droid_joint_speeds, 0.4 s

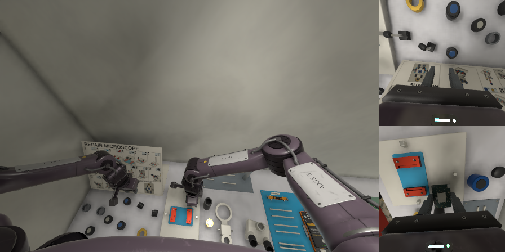R joints 68 5 -121 85 -56 -19 -100, 334 11 67, 0 0 -100, 100 0 0, 43. L joints 54 68 -99 105 -51 -22 119, 334 323 96, 0 0 -100, 1 100 0, 35. Torso joints 947. Base. Head 5 48. Camera 135 10 836, 67 6 -74, 9 -100 0

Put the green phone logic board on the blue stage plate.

[-0.17, -0.30, 0.04, 0.10, -0.19, -0.23, 0.41, 0.63, 0.00, -0.01, 0.00, 0.00, -0.01, 0.00, 0.00, 0.68, 0.000, 0.000, 0.000, 0.000, 0.00, 0.00]
